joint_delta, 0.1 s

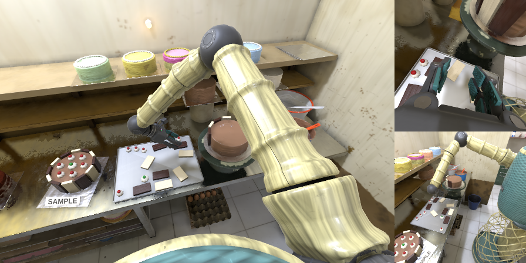R joints 110 5 37 90 98 81 -20, 766 -120 974, 5 -68 -73, -100 -5 -2, 51. Torso joints 788. Base. Camera 129 -27 1641, 69 -24 -69, -32 -95 0

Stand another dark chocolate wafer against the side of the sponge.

R476530534468503441455501 B500500500
